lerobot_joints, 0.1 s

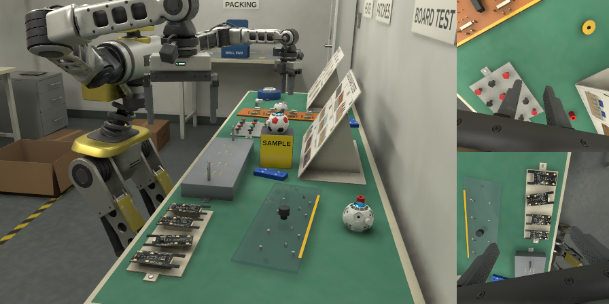R joints 138 61 -128 76 -70 101 -109, 445 -447 1077, -1 1 -100, -88 -47 1, 110. L joints 122 78 -121 87 -83 90 -115, 412 490 952, 1 -1 -100, 84 -54 1, 34. Torso joints 368. Base. Camera 834 -1162 1291, -36 87 -33, 93 38 0
{"right_j1.pos": 137.6, "right_j2.pos": 61.3, "right_j3.pos": -128.0, "right_j4.pos": 76.4, "right_j5.pos": -70.5, "right_j6.pos": 100.7, "right_j7.pos": -108.7, "right_grip.pos": 100, "left_j1.pos": 122.1, "left_j2.pos": 78.0, "left_j3.pos": -121.0, "left_j4.pos": 87.5, "left_j5.pos": -83.4, "left_j6.pos": 90.4, "left_j7.pos": -115.2, "left_grip.pos": 31, "t1.pos": 368.4, "forward.pos": 0.0, "left.pos": 0.0, "turn_left.pos": 0.0}

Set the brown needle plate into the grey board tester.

{"right_j1.pos": 135.7, "right_j2.pos": 58.9, "right_j3.pos": -128.3, "right_j4.pos": 70.5, "right_j5.pos": -70.2, "right_j6.pos": 99.7, "right_j7.pos": -105.7, "right_grip.pos": 100, "left_j1.pos": 120.9, "left_j2.pos": 82.3, "left_j3.pos": -120.9, "left_j4.pos": 81.2, "left_j5.pos": -86.3, "left_j6.pos": 90.2, "left_j7.pos": -113.5, "left_grip.pos": 31, "t1.pos": 368.0, "forward.pos": 0.1, "left.pos": 0.0, "turn_left.pos": 0.0}
